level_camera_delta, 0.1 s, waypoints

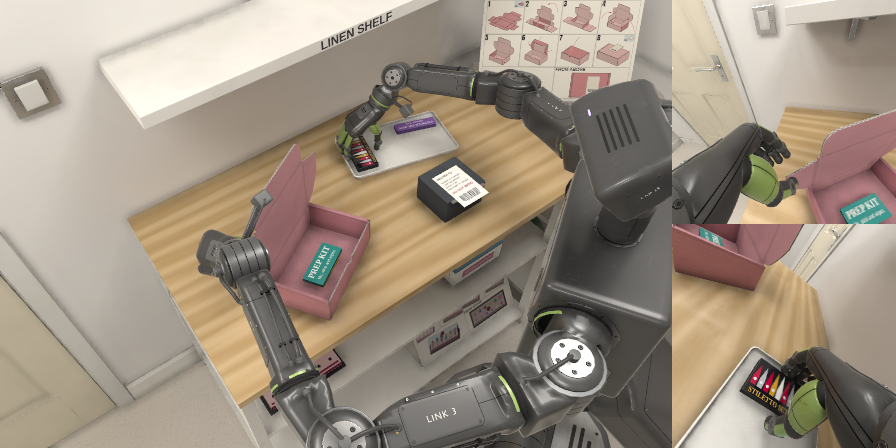R 13 1041 1124, 1 100 1, -94 2 -33, 66, tips 15 7 124, 21 87 125, 4 87 125, -12 88 122, -28 90 109. L -225 830 636, 20 86 46, 92 0 -40, 28, tips 15 -26 124, 21 -69 125, 4 -69 125, -13 -69 121, -27 -70 109. Base. Camera 1846, -4 77 64, 100 6 0

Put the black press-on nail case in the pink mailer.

R510501504500501500499t500500500i500500500m500500500r500500500l500500500 L500500500500501500499t500500500i500499500m500500500l500500500 B500500500
